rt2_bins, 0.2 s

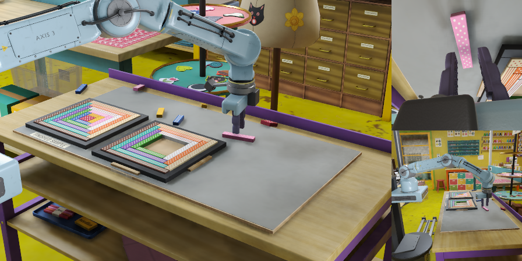R 693 -308 763, 0 0 -100, -97 -23 0, 25. Base. Camera -443 -1038 1352, 72 55 -41, 61 -80 -1

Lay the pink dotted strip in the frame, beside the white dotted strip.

0 128 128 119 128 128 128 166 128 128 128
